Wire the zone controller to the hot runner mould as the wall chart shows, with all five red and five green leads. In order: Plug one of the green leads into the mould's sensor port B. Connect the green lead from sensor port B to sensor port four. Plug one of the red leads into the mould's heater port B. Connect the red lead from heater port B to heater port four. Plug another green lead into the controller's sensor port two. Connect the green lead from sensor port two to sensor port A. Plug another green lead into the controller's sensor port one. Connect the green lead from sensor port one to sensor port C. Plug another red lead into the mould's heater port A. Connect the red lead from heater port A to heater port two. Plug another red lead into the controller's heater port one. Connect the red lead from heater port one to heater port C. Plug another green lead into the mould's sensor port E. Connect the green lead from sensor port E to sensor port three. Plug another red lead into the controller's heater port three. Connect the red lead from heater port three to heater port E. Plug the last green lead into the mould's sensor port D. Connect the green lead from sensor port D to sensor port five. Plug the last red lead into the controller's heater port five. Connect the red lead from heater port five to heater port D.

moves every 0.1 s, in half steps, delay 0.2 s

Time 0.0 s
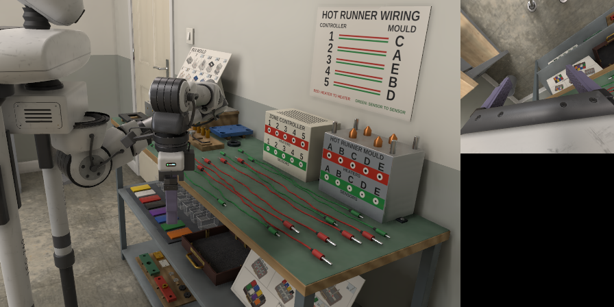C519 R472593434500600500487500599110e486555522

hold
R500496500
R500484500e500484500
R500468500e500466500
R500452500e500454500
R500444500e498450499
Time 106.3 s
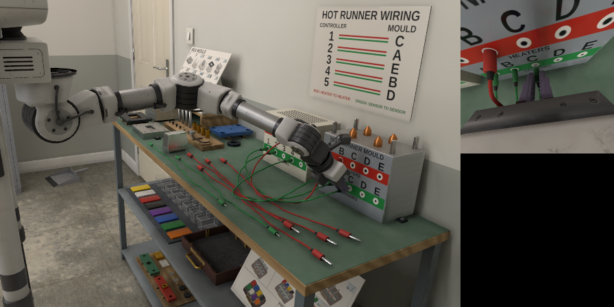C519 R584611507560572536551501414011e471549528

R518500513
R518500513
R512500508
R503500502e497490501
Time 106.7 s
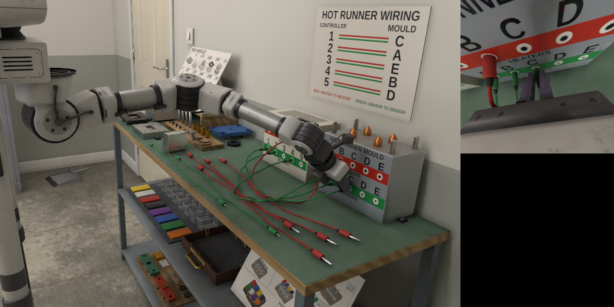C519 R585611508559572535550501414011e471550527

R497500498e495488504
Re498498503
R497500498
hold
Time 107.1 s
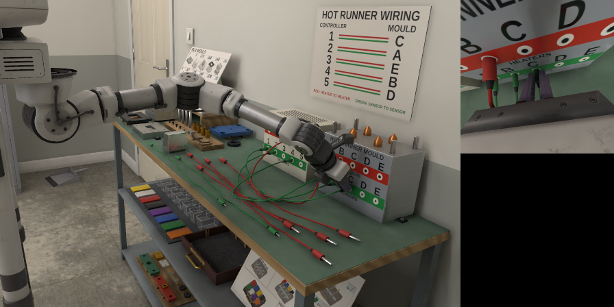C519 R585611508561571535550500414011e471549528

R497500498
hold
hold
R497500498500500500510
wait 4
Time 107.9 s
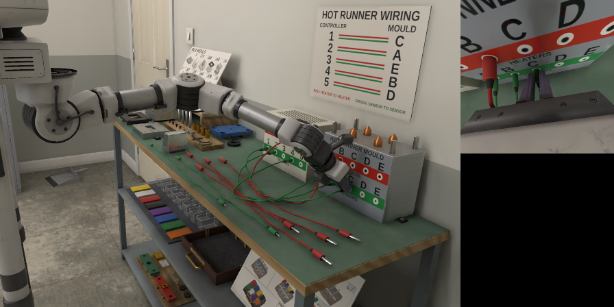C519 R585611508561571536550500414011e471549528

hold
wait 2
R495490497
R490478493500502500500
R477462484500508500500
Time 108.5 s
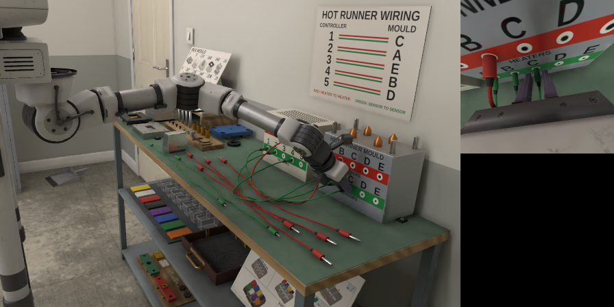C519 R585611508561571536550500414021e471549528

R465456476500516500500
R460458470499526502500
R460468467499532502500
R464480468500536500500
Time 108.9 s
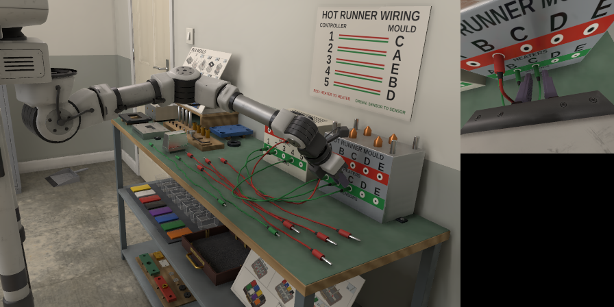C519 R579603504564571531543500410021e465543534

R473486469500538500500
R481492472499538502500e469488527
R484496474499538502500e471488524
R487498476500538500500e474496523
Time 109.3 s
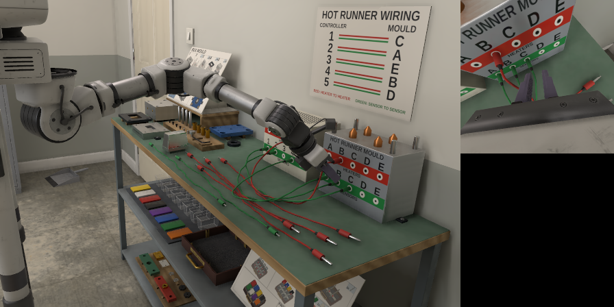C519 R572599498569571514519501402021e458539541

R487498476500538500500
R487500476499538502500
R487502476499540502500
R489502478499538502500
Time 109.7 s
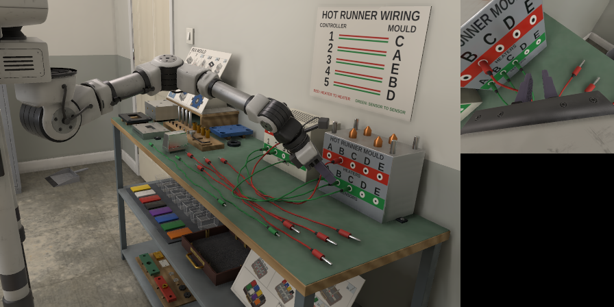C519 R569598493570571495492501400021e454539545

R489504478500538500500
R490506476500538500500
R490506476500538500500
R491508472498538499500
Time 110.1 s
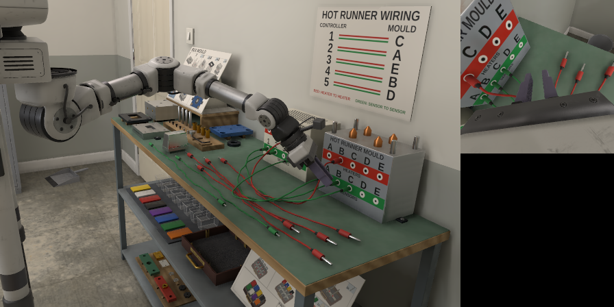C519 R567599488566571476465501406021e451542548

R492514470499538502500
R496524468499538502500
R501532464500538500500
R505544465500532500500
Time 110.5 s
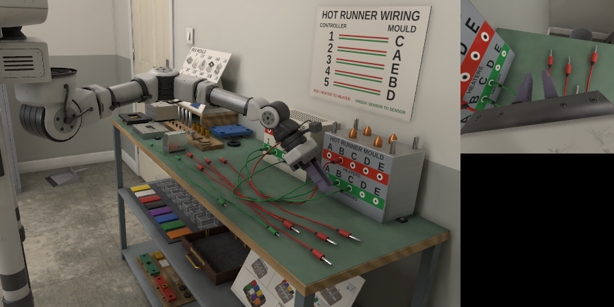C519 R565601482557571459441500419021e452552548

R510546468500522500500
R512542476500514500500
R510530485
R506516492500502500500
